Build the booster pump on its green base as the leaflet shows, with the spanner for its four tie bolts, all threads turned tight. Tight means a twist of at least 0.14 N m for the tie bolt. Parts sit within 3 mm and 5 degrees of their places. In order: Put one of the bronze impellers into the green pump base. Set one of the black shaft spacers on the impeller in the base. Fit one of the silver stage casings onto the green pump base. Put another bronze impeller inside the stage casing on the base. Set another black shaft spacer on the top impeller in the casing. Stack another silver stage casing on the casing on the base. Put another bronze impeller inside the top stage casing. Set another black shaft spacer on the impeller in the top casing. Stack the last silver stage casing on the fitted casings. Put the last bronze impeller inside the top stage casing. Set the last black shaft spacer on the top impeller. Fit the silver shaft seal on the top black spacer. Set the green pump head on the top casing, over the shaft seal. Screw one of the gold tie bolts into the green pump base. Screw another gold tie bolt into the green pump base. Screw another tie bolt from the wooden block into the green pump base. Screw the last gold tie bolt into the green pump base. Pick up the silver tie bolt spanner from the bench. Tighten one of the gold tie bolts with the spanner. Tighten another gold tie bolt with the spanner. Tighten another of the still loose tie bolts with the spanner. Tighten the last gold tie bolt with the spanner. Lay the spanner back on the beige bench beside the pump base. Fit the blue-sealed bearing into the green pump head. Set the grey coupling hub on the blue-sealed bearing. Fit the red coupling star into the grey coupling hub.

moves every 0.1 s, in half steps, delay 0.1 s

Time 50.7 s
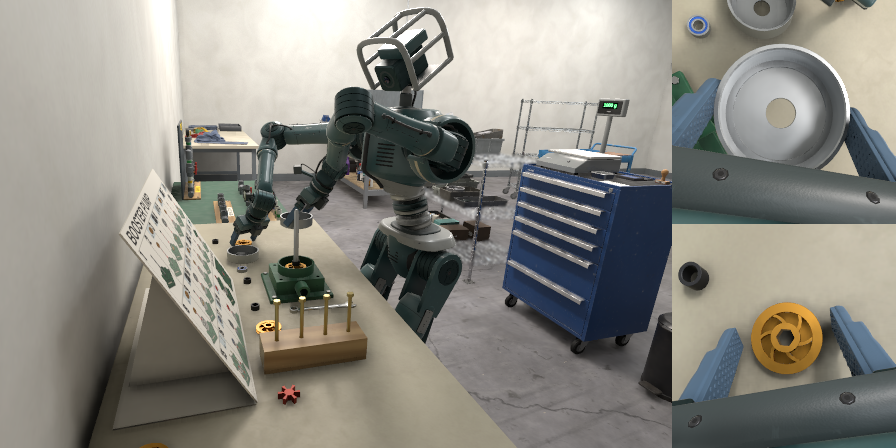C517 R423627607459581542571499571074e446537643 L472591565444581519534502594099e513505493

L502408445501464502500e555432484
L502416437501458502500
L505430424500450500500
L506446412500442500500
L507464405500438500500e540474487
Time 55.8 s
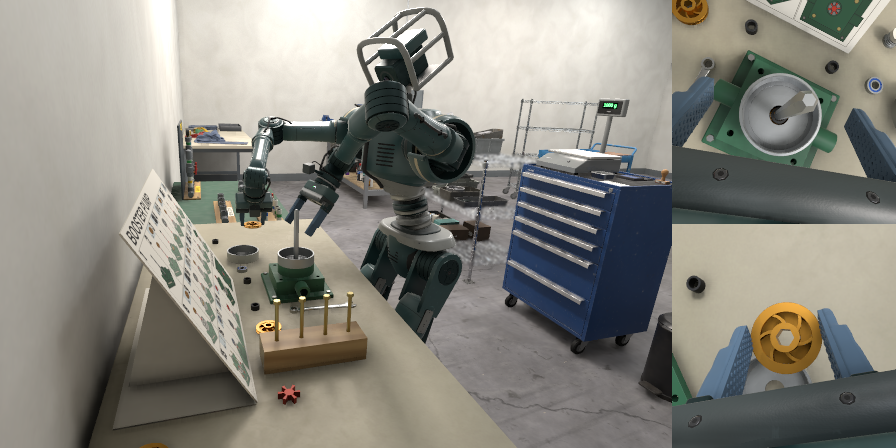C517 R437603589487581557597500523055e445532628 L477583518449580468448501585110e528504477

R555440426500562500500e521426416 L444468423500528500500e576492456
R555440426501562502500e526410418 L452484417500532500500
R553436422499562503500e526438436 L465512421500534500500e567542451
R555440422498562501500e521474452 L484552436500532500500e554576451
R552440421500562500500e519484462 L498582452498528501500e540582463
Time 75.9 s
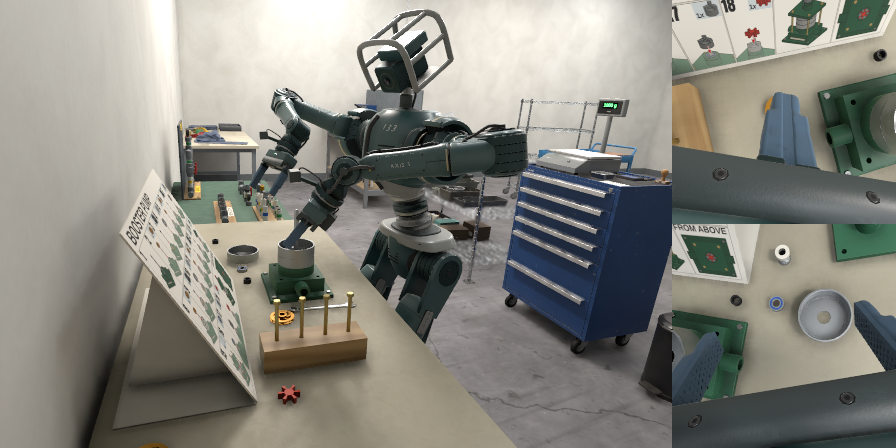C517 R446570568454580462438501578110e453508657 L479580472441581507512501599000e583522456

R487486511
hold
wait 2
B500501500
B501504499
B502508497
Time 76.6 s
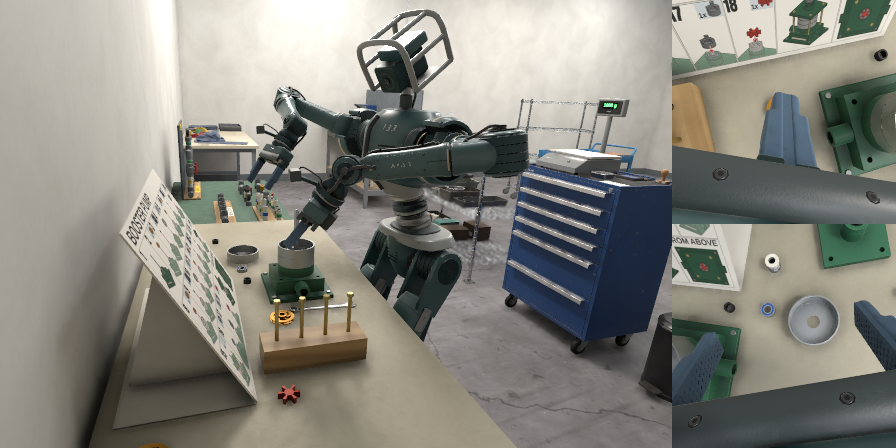C517 R444568570453580463439501579110e455506661 L479580472441581507512501599000e583522455

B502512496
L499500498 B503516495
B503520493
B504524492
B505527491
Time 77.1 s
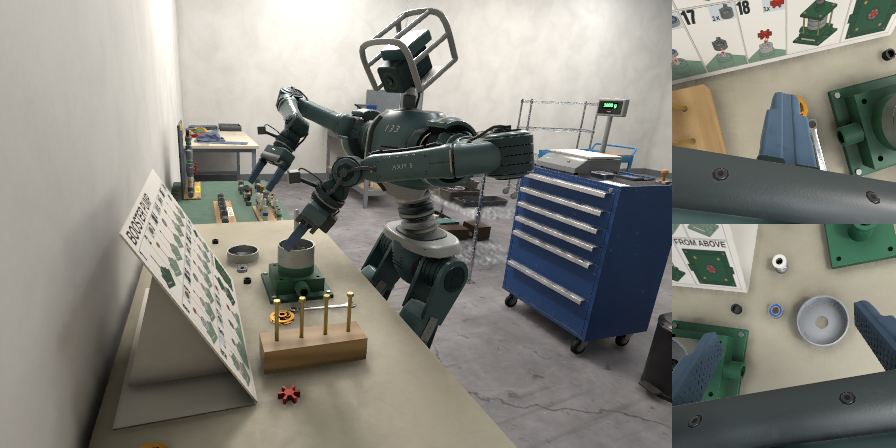C517 R446568565452580464440501580110e458506656 L479580466441581507514501599000e583522448

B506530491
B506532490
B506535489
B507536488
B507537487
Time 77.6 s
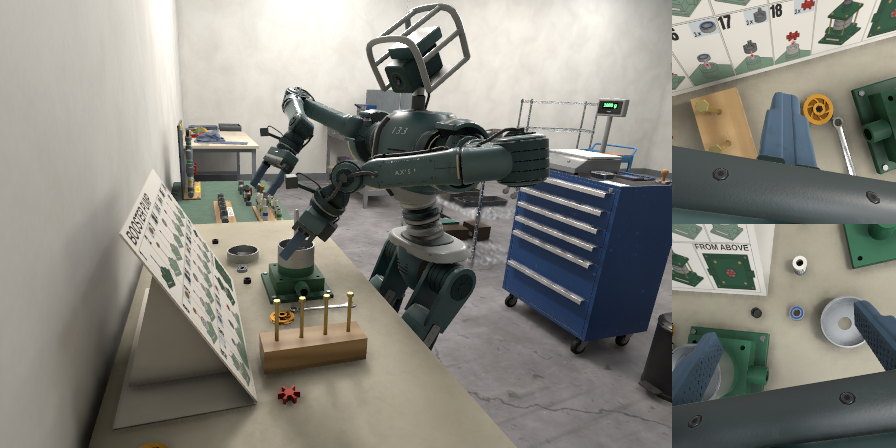C517 R450568553451580466443501582110e465506643 L479580453442581510517501598000e583522431

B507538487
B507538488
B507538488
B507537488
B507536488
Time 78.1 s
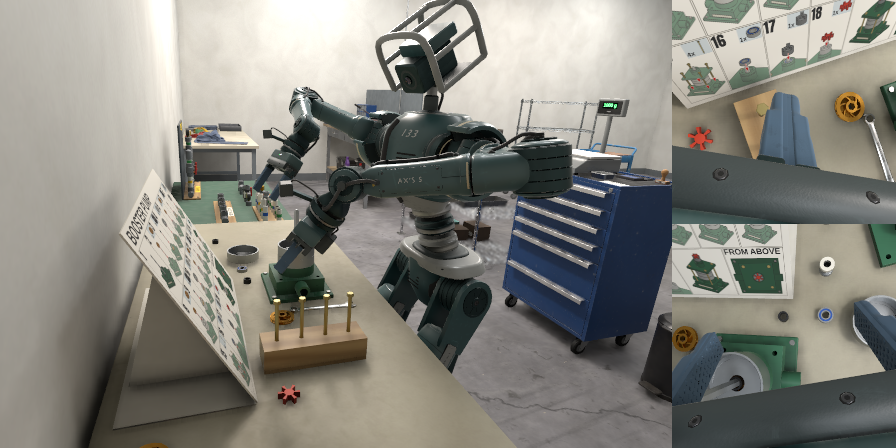C517 R454568538449580468447500585110e474506628 L479580437442581512522501598000e581522410

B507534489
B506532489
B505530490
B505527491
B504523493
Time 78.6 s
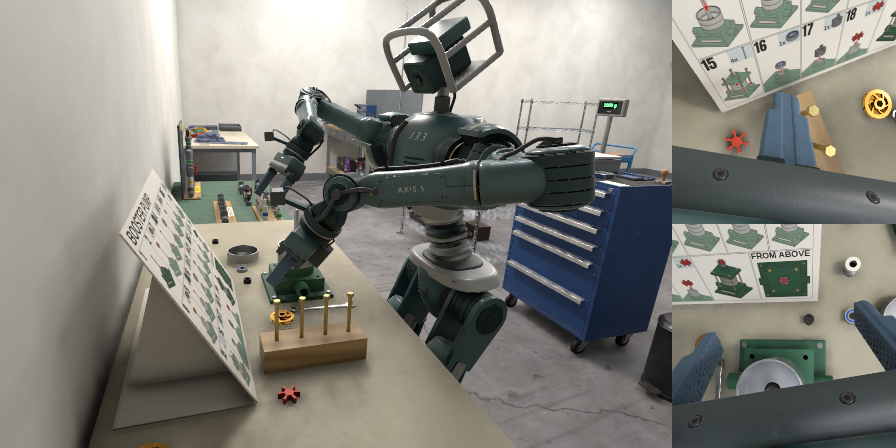C517 R457568525448580470451500587110e481506614 L477580423443581515526501597000e579522392

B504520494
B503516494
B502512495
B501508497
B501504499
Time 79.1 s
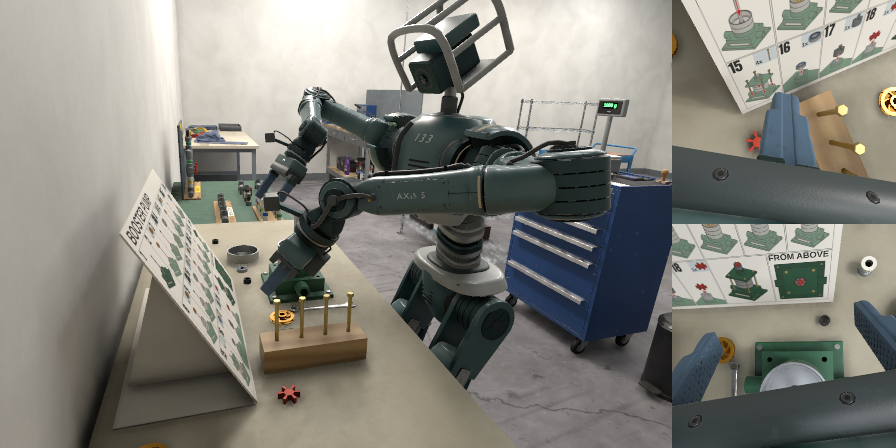C517 R459568518447580472453500588110e484506606 L476580415443581516528501596000e577522382

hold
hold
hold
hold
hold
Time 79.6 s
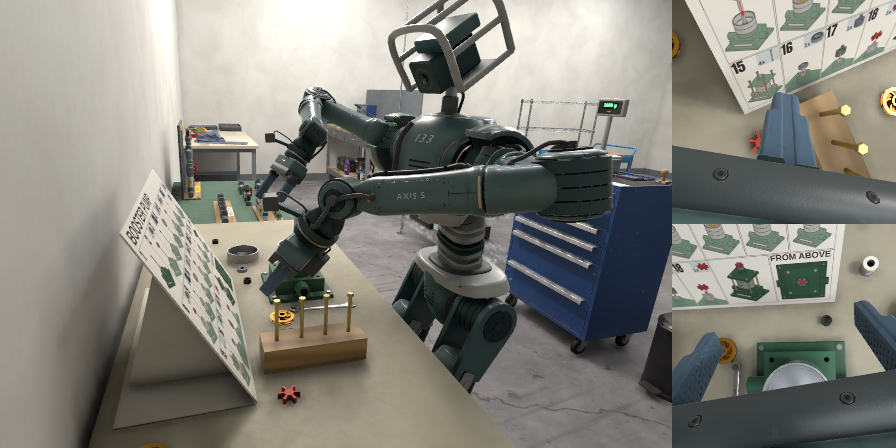C517 R459568517447580472453500588110e484506605 L476580414443581516528501596000e577522381

R496506504496518497460 L495504518500498500540
R494514510494538492460 L494508541500494500540
R490520512490552489460 L489512568500490500540
R489524514488562488460 L485516588500488500540
R490526516487566487460 L484524599500486500540
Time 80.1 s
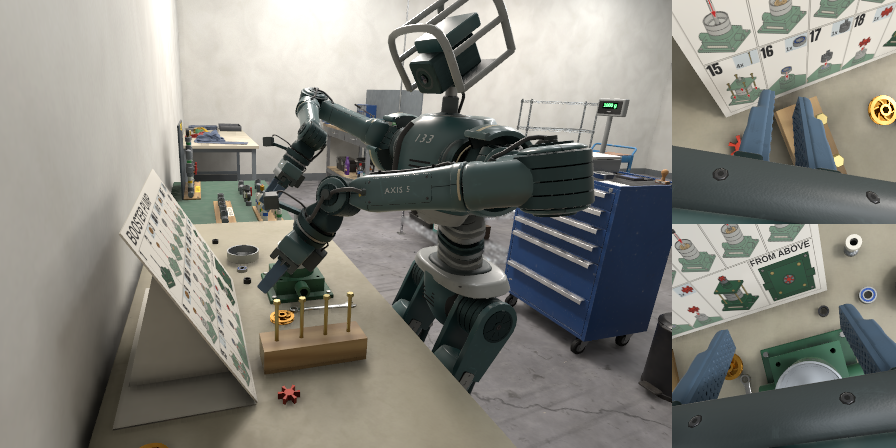C517 R457571519446582484482508598083e482507601 L474582425442581513523501597022e571521381

R491526518488564486463e484502468 L489530604500484500540e405490529
R492524515488564486500 L497538602502484499539e401500538
R494524514487566487500 L506546598502484499500e406516540
R494526514487566487500 L512556592500484500500e407536546
R494526514487566487500 L518564587500486500500e413548550
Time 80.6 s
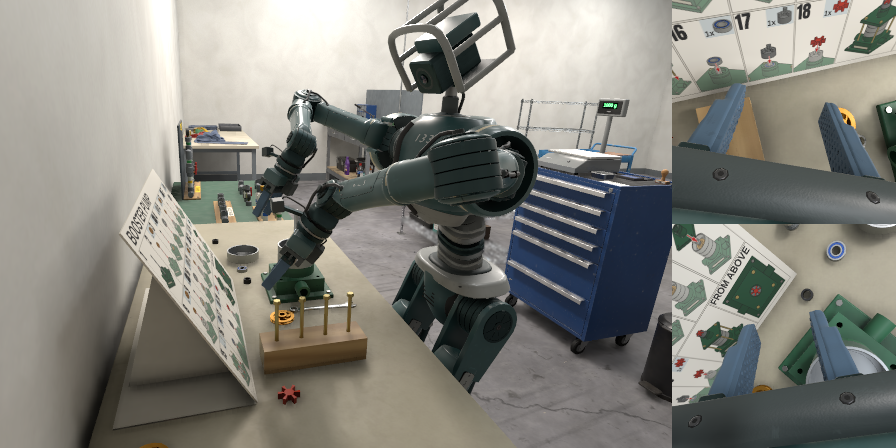C517 R455578523454589506543517589042e478509592 L473592452441581504509502600067e546520390

R494526514488566488500 L526568579503486501500e425556551
R495526513489566487500e492508488 L533574575503486501500e430564557
R495524513488566486500e492520493 L532574569500488500500
R496524511487564487500e493526499 L528566562500490500500
R496526511487566487500 L523550547500492500500
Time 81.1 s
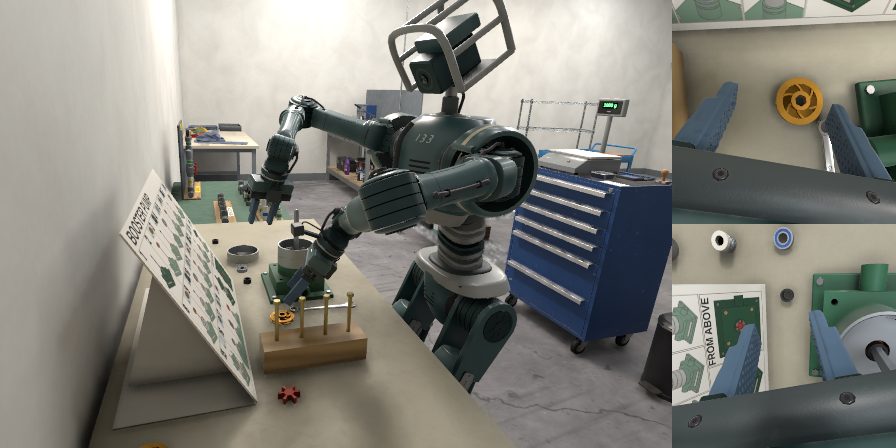C517 R453585527474595518588516545042e475513588 L479611472440580497497502600075e525536404

R496526511488566486500 L517534530500494500500
R495524509489566487500 L506516513
R495524509491566487500
R497524508493564486500
R496524506493564486500 L500500500
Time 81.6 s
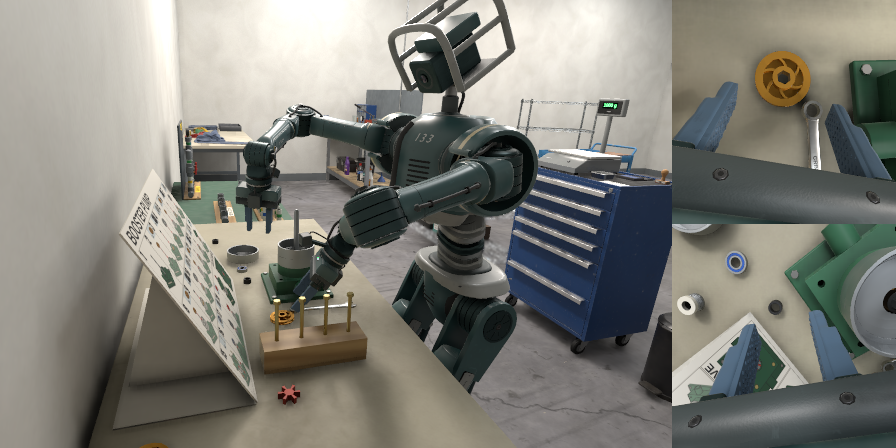C517 R452592530498598518598505483042e474520589 L482617478440580495493502600075e520544412

R495522507494566487500
R495524507496566487500e501512506
R496524506495566485500
R496522504495566485500
R494522505496566484500
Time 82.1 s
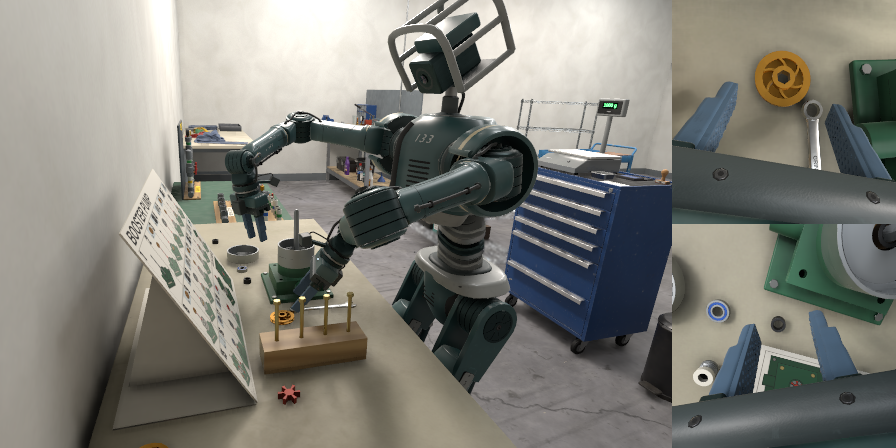C517 R451598532520598507570490429042e474525591 L482617478441580495494502600075e520544412

R493522504498566483500
R493522504500564482500
R493522504500564482500
R491522504498566483500
R491522504499566485500
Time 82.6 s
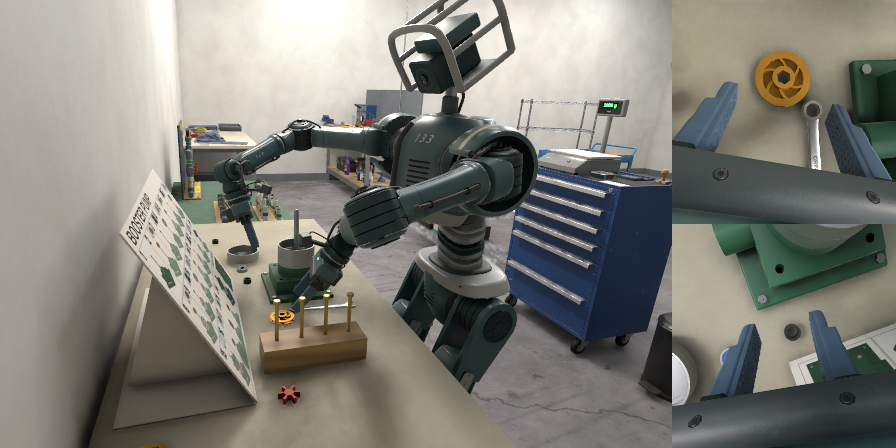C517 R449604533535593488513483402042e474531594 L482617478441580495494502600075e520544412

R491522504500566482500
R490522503500564482500
R488522504500564482500e511512522
R488522504498566483500e512508525
R487522504498566483500
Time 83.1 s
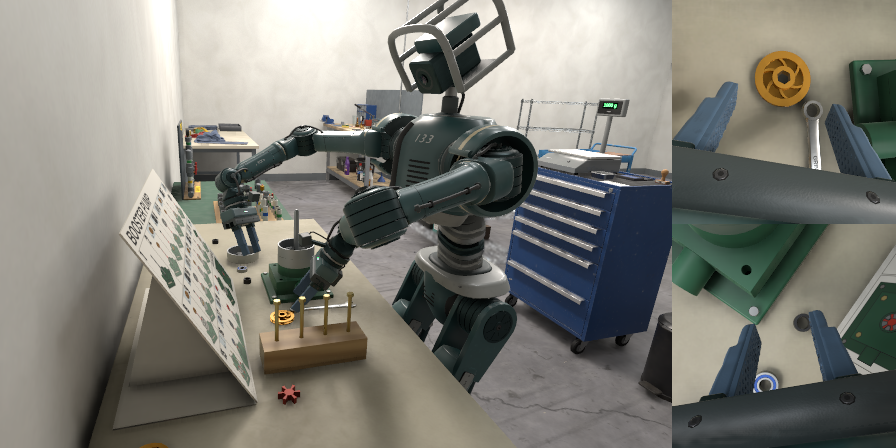C517 R446610534535587466451486414042e477536600 L482617478441580495494502600075e520544412

R487522504498566483500
R486522503500564482500
R487522504500564482500
R487518504500554487500
R491514504499540489500
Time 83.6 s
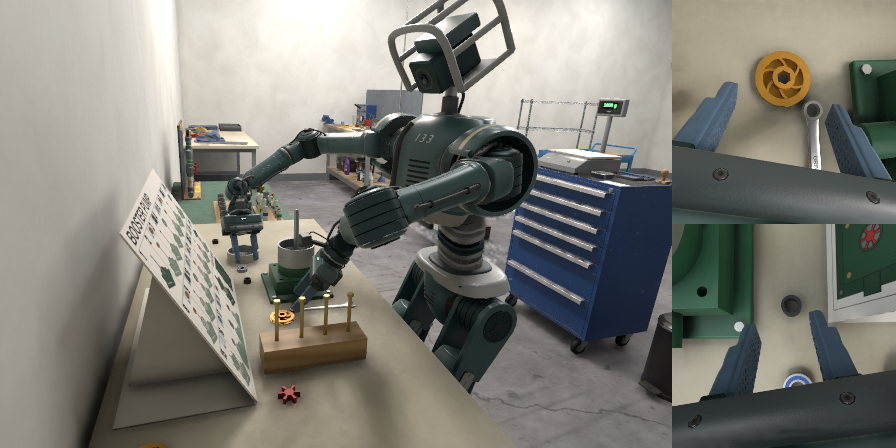C517 R443616535522582447410497458042e481539607 L482617478441580495494502600075e520544412

R495506503499522494500
R498502501
hold
hold
R503508487 L488510499500498500500
R506518477 L477520498
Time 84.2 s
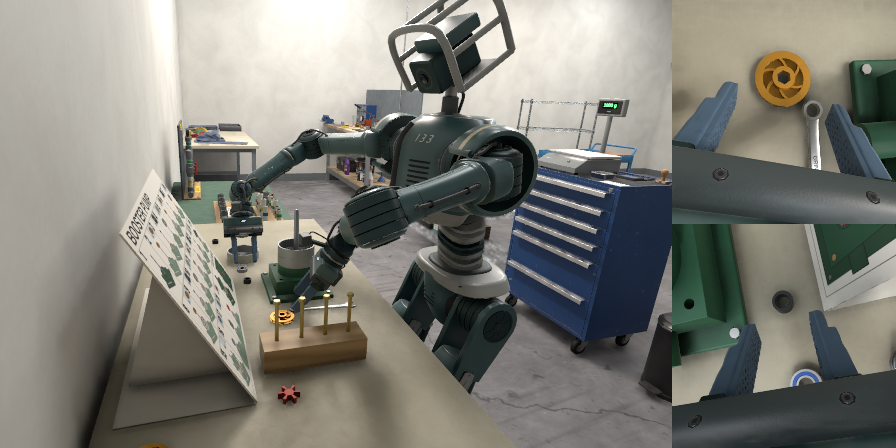C517 R442617535517581444404500471042e483539609 L482617478441580495494502600075e520544412

R510528471 L470526497500496500500
R510530471 L471526496
R508526476 L476524496500498500500
R506522481 L480522496
R504520485 L484520499
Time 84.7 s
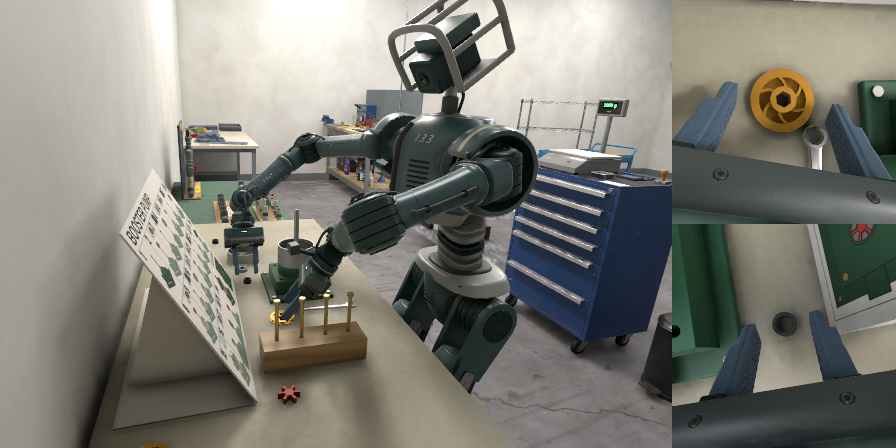C517 R444624528518581444405500470042e480543605 L475623477441580493491502600075e520548414

R503516487 L487518500e495504509
R503510492 L493512499
hold
hold
hold
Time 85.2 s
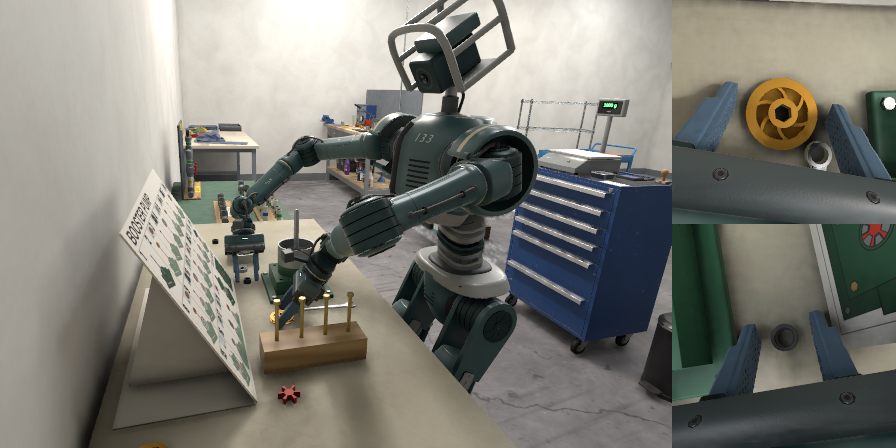C517 R445627526518581444405500470042e479544602 L472627476441580493491502600075e519549415

L500500500500500500460
L500500500500500500460
L500500500500500500460
L500500500500500500460
L500500500500500500490
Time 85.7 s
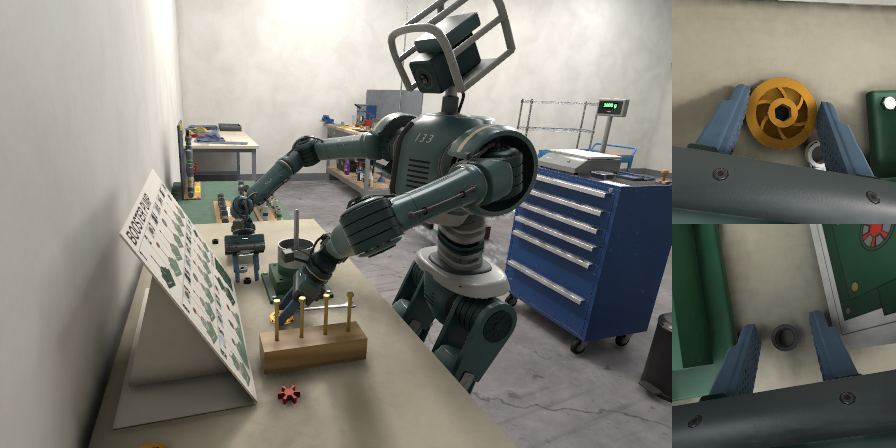C517 R445627526518581444405500470042e479544603 L472627476441580493491502600056e519549415

L500500500500500500490
L500490500500500500490
L500472500
L498448505500502500500
L498424514500508500500e495450494
L497410526500516500500e492434497
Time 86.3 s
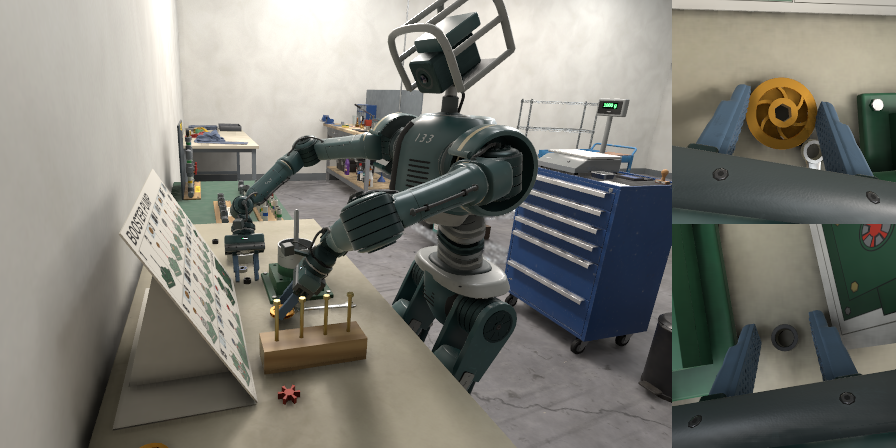C517 R445627526518581444405500470042e479544603 L472621477441580494492501600055e519546414

L495402536500522500500e494434501
Re500500500 L496402542500526500500e496434502
L494400543500526500500e498432505
L495398545500528500500e502432504
L497398544500528500500e505432506
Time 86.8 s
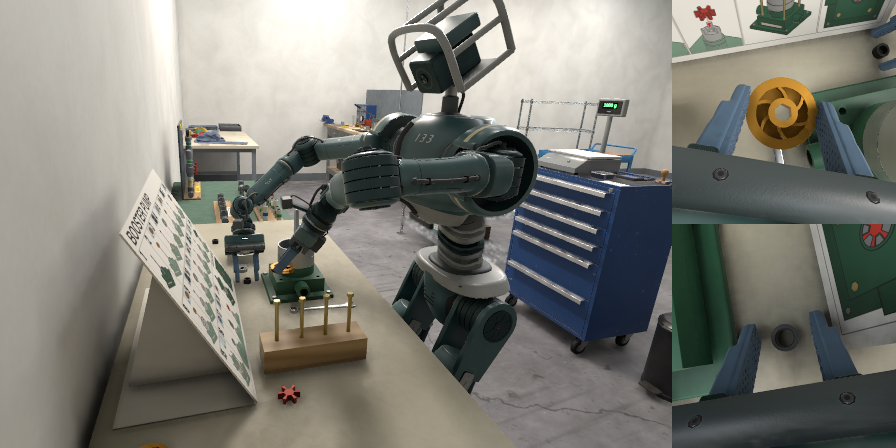C517 R445627526518581444405500470042e479545603 L471595486441580506511502599055e518528414

L498402546500530500500
L499406552500534500500
L503418565500542500500
L511438581500554500500
L517464590500562500500
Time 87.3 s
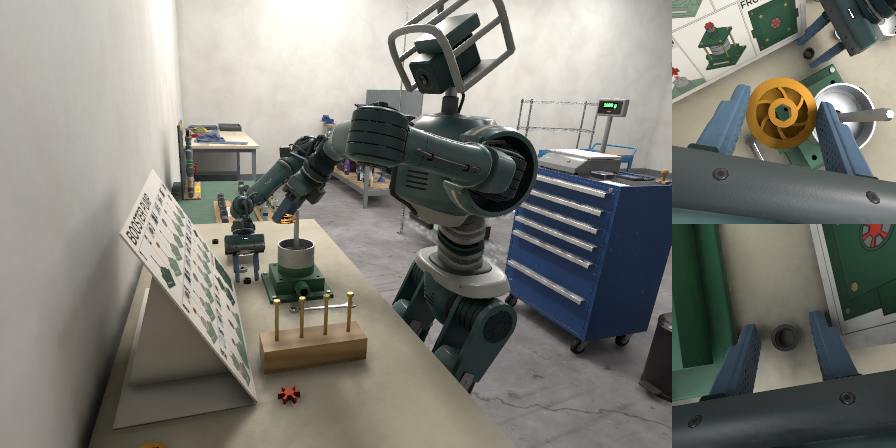C517 R445627526518581444405500470042e479545603 L471569501446581523542502591055e519513416

L521488588501564502500e480506532
L522504576503556501500
L518510554500540500500
R500500500 L511508530500524500500
L504502512
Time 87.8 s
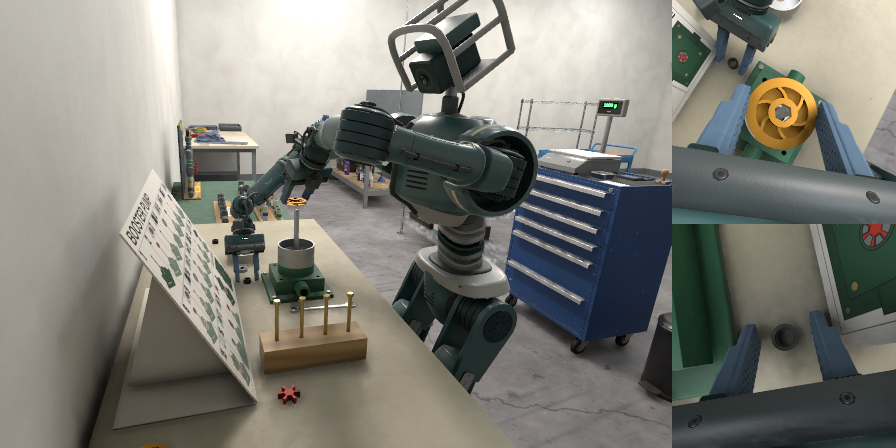C517 R445627526518581444405500470042e479544603 L476566522465581547581501559055e514514424

L501500502
L500500500500500500500
hold
hold
L500512500
L502524499
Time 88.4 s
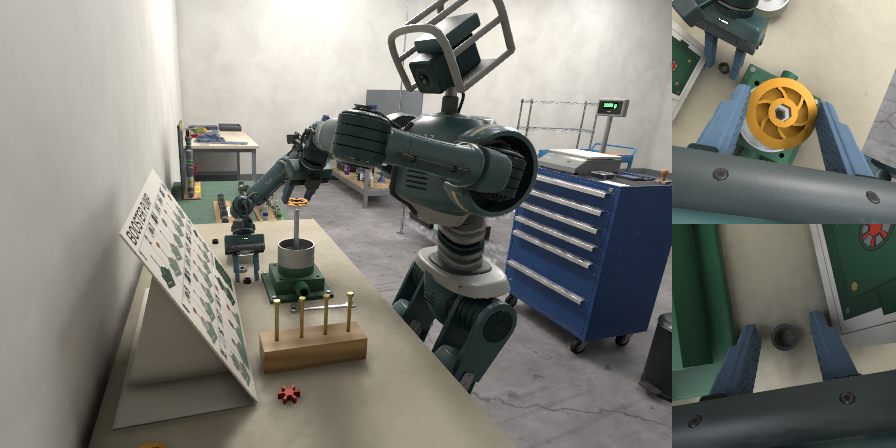C517 R445627526518581444405500470042e479544603 L477567523467581548583501555055e513515425

L502528499
L502524499
L500526500
L500534500
L501554497497500499500e494522505
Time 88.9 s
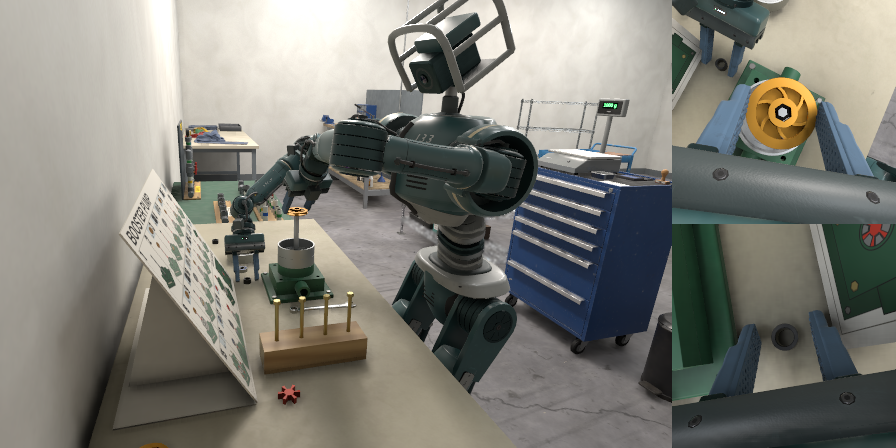C517 R445627526518581444405500470042e479544603 L477574523467581548583502555055e513519425

L501572497e493530508
L501584497
L501582497
L501566497
L501546497
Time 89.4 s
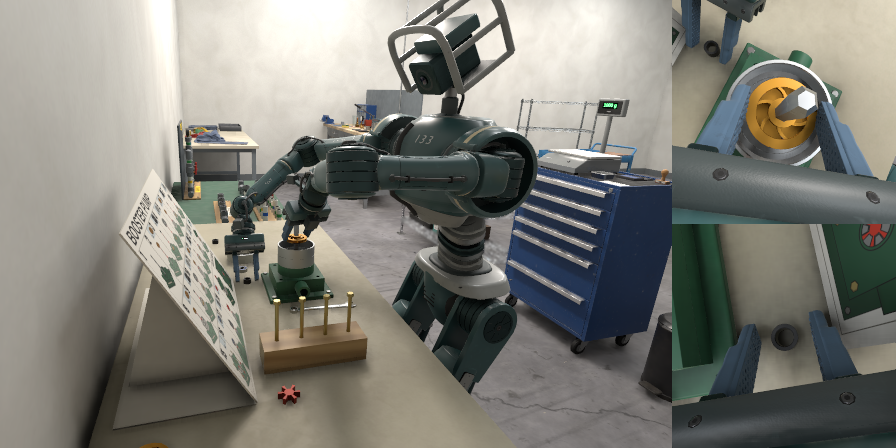C517 R445627526518581444405500470042e479545603 L476594523467581548584502555055e511529426

L501532497
L501522497
L501512497
hold
hold
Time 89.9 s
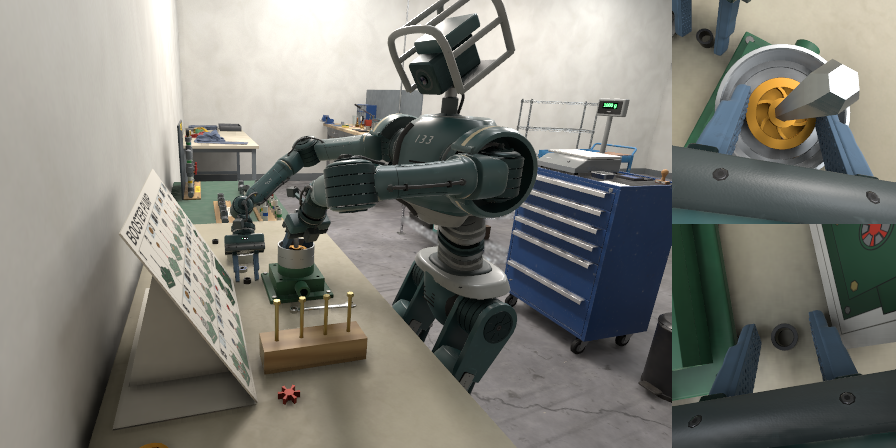C517 R445627526518581444405500470042e479545603 L476601523467581548584502555055e510535427

R500500500500500500460 L501500497500500500510
R500500500500500500460 L501500497500500500507
R500500500500500500461
hold
hold
hold
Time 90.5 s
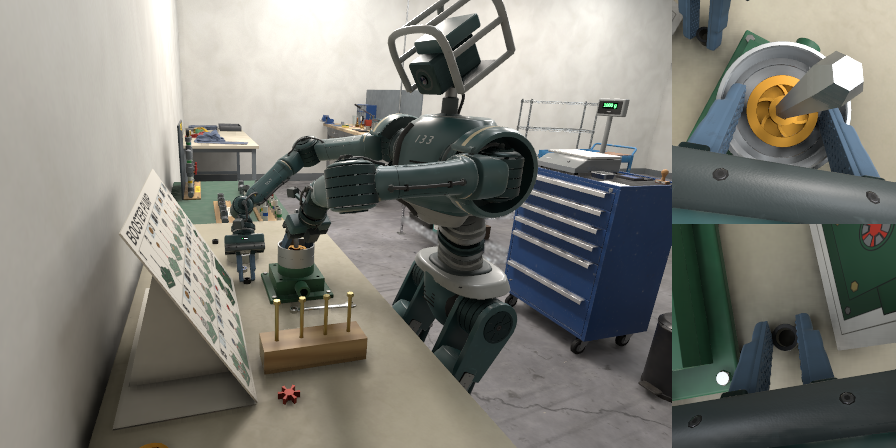C517 R445627526518581444405500470020e479545603 L477601523467581548584502555062e511535427

R500498500 L500496500
R500482500 L505484493
R502462499 L511470481e506472481
R507436501 L519454466
R513416500 L525446452
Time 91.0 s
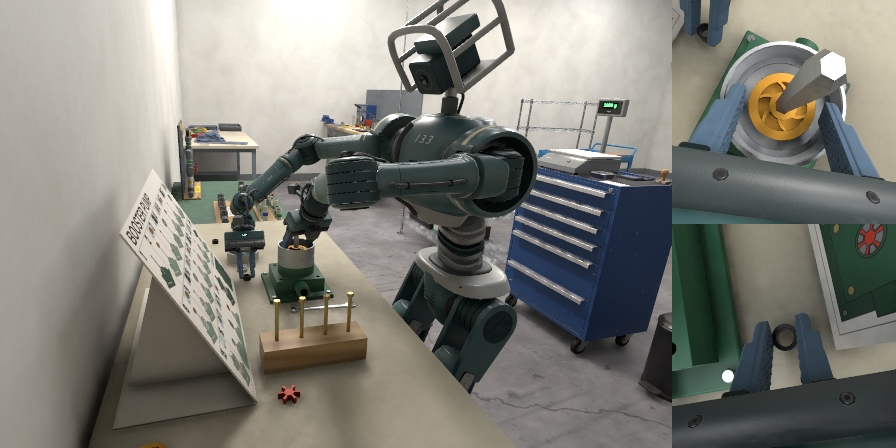C517 R445623526518581444405500470020e480542604 L478597521467581548584502555062e511532425

R524404499 L528458430
R532398497500500500500 L525478412
R534398497 L525498401
R534398497 L523508397e576490418
R537398497499502498500e523458524 L522512395
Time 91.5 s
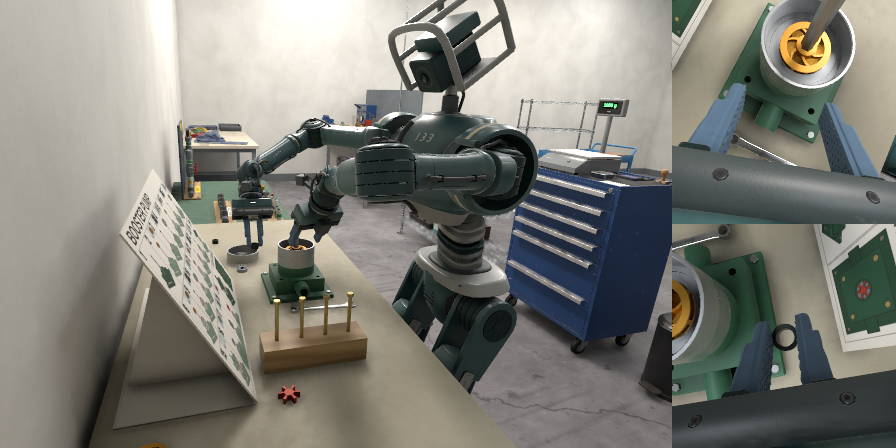C517 R451598525517581444404499471020e484530613 L485589501467581548583502555062e524526406

R541400498 L520512396
R555410493500504500500 L520512401
R567424491500508500500 L518510411
R578442491499510498500 L514508433
R578462491499512498500 L508506458
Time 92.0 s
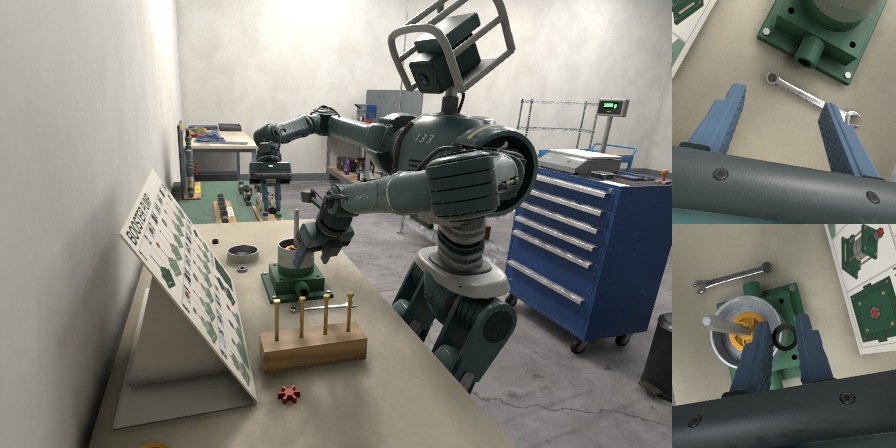C517 R465573524514581443403499475020e492521620 L491592474467581548584501555062e548526388

R564478493500510500500 L503504479499500498500
R542490495500506500500
R521498497
hold
hold
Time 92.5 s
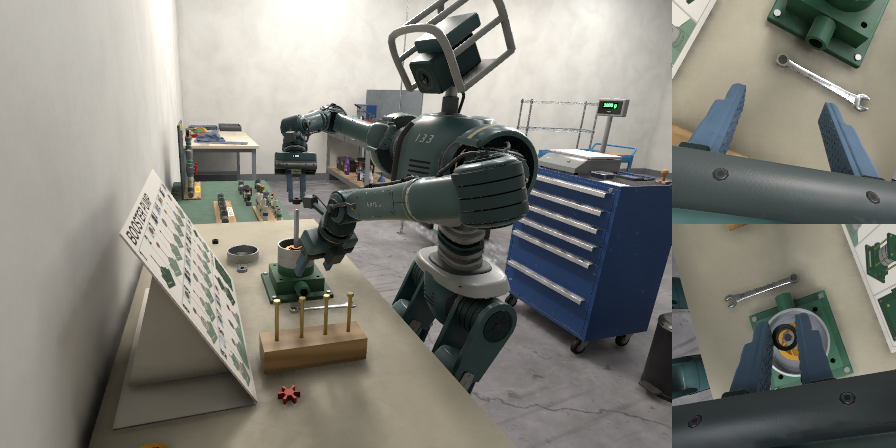C517 R479567522510581442402499482020e497519625 L492593469468581548584501555062e554526385

R500500500 L500500500
hold
R500510500
R500522500499500498500
R500526500
R500524500
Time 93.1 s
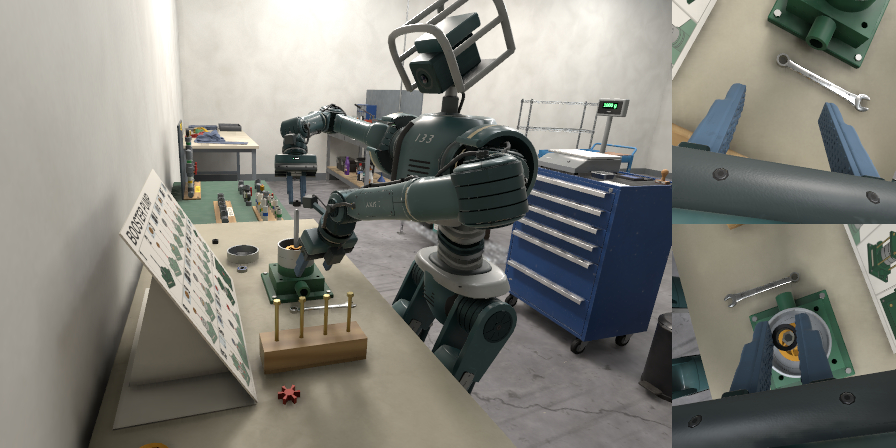C517 R479569522511580441402500482020e497520624 L492593469468581548584501555062e554526385

R500524500
R500528500
R501544502e496504496
R501562502
R501574502
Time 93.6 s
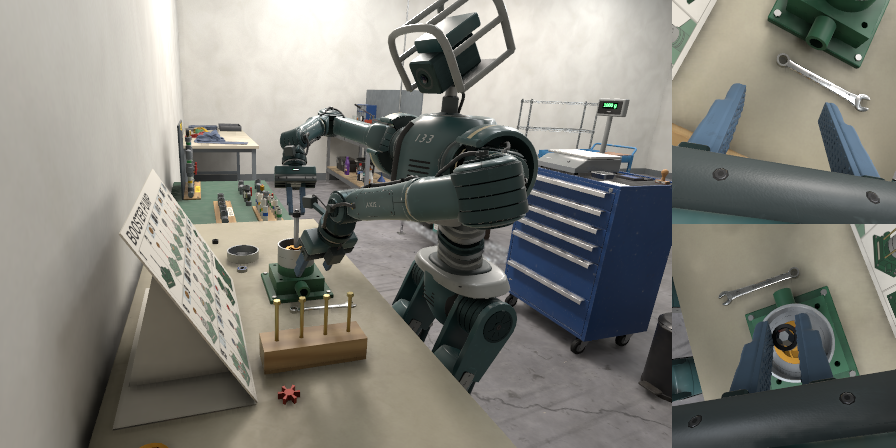C517 R479577522511580441402500482020e496522624 L492593469468581548584501555062e554527385

R501576502
R501562502
R501544502
R501530502
R501520502
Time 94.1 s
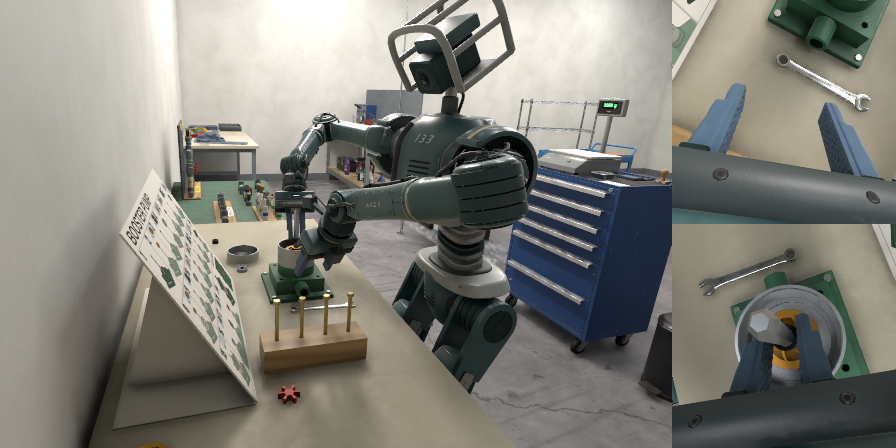C517 R480594522511580441402500482020e493527622 L492593469468581548584501555062e554527385

R501512502
hold
hold
L500500500
R501500502502500499538
hold
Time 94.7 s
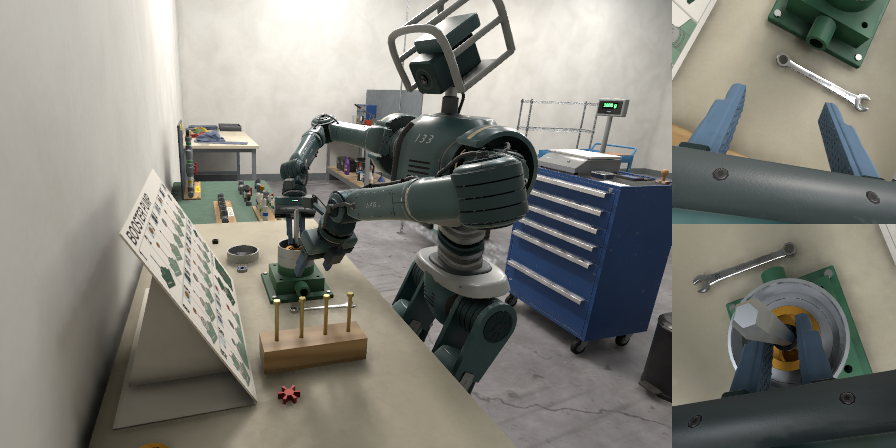C517 R480597522511580441402500482020e492527622 L492593469468581548584501555062e554527385

hold
hold
hold
hold
R498496501
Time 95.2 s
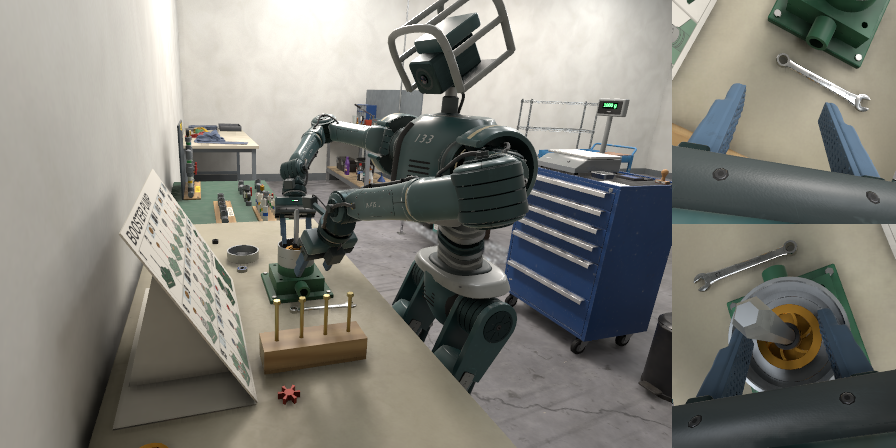C517 R480597522511580442402501482058e492527621 L492593469468581548584501555062e554527385

R498484510
R495470522
R492456538498502501500
R485450550498504501500
R470472566500512500500
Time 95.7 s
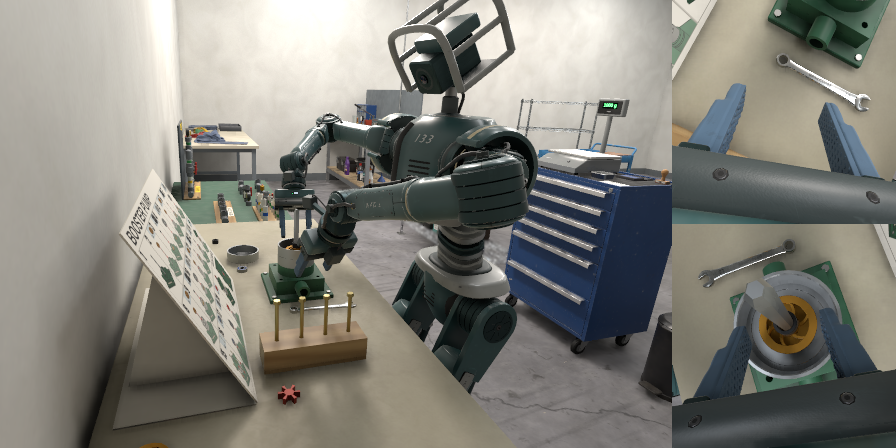C517 R479591527511580441402500482058e497527626 L492593468468581548584501555062e554527385

R454502578502520499500
R447526582500524500500
R445538583500526500500
R442544582502528499500
R442544582502530499500
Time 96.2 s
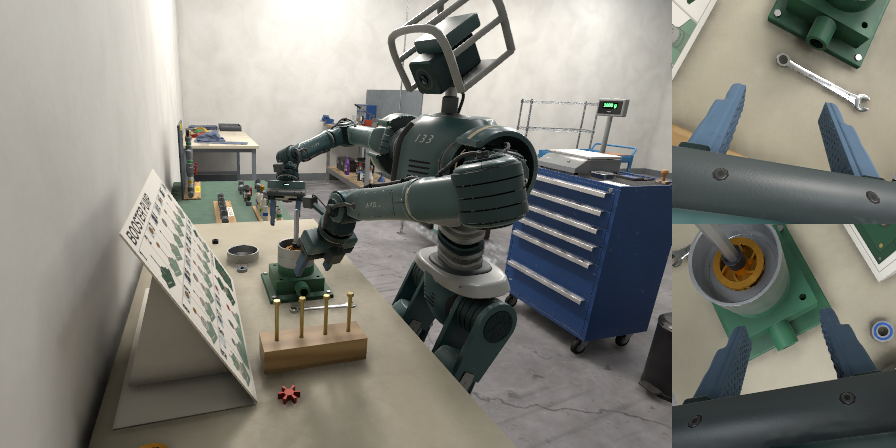C517 R467592547500580440400500500058e512532636 L492593469468581548584501555062e554527385

R443544584500530500500
R443542584501528502500
R442542582503528501500
R442542582502528499500
R445540578500528500500
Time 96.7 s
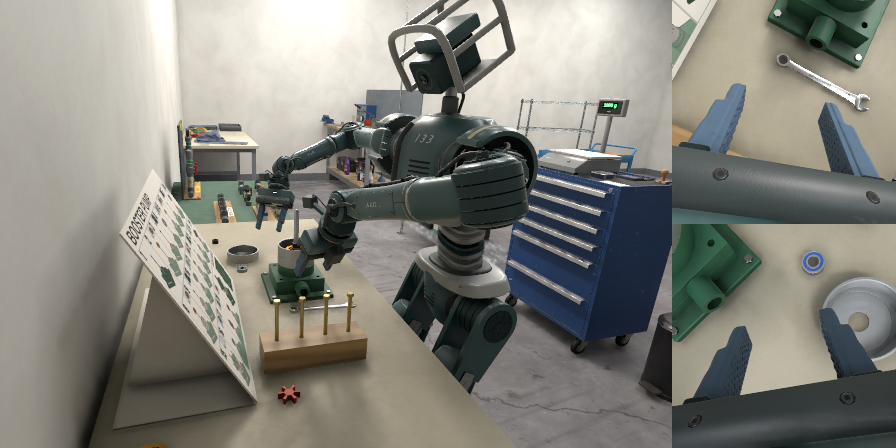C517 R451604569484581443404500527058e518534639 L492593469468581548584501555062e554527385

R452536570501526502500
R464528554501518502500
R477518534500512500500
R488510517
R496502506
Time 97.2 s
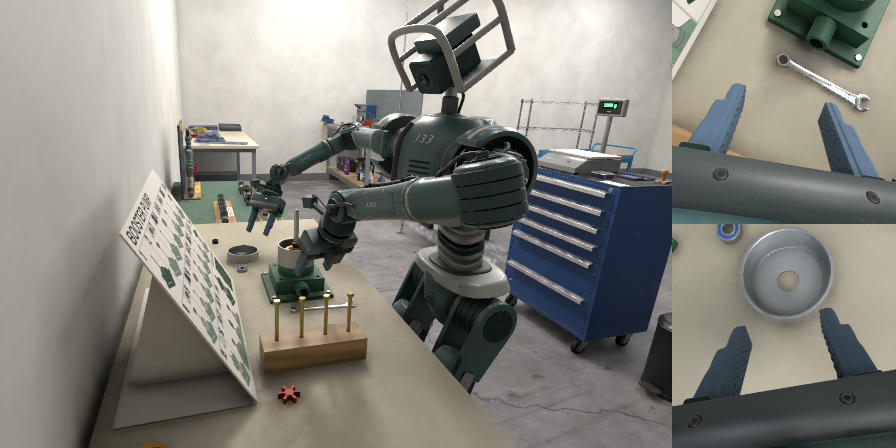C517 R440612586474581447411501545058e517534638 L492593469468581548584501555062e554527385

hold
hold
R495504489500500500540
R489510478500500500540
R487514473500498500540
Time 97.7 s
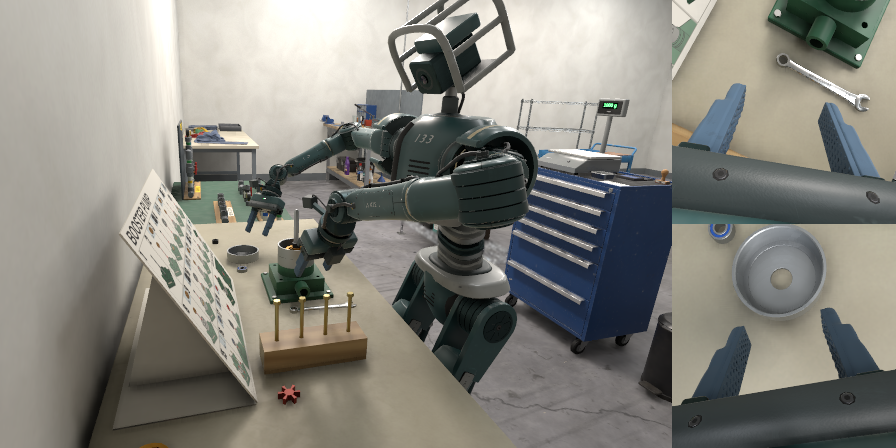C517 R439613586473581447411500546064e516534638 L492593469468581548584501555062e554527385

R486514471500498500537
R484514472e466494486
R484514472
R485514474501498502500
R488518475
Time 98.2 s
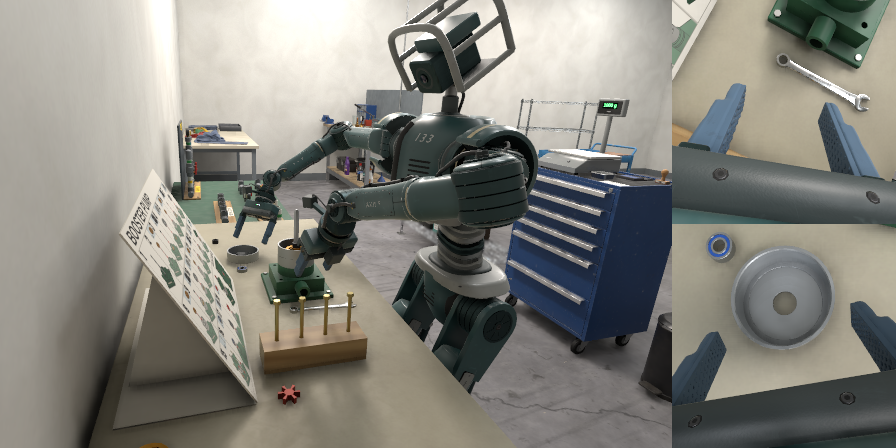C517 R435616578474581447411501545109e508534634 L492593469468581548584501555062e554526385

R489518478
R491520482
R492522484
R493522486
R493520486
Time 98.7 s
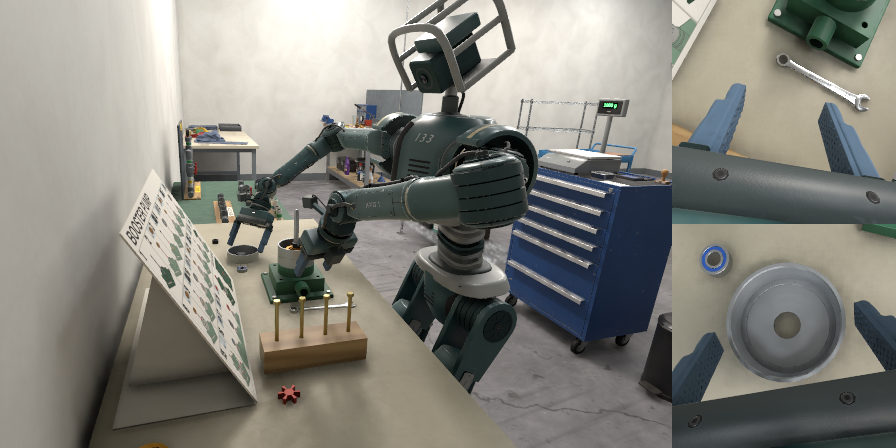C517 R433622573474581447410500544110e501535629 L492593469468581548584501555062e554526385

R495518489
R496510493
R499504498
hold
hold
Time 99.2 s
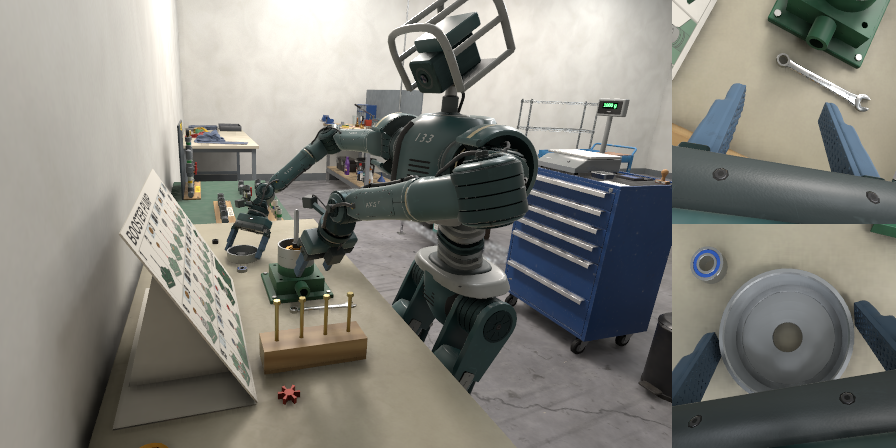C517 R431625571474581447410500544110e499537627 L492593469468581548584501555062e554526385

R500500500500500500460
R500500500500500500460
R500500500500500500460
R500500500500500500460
R500498500500500500490
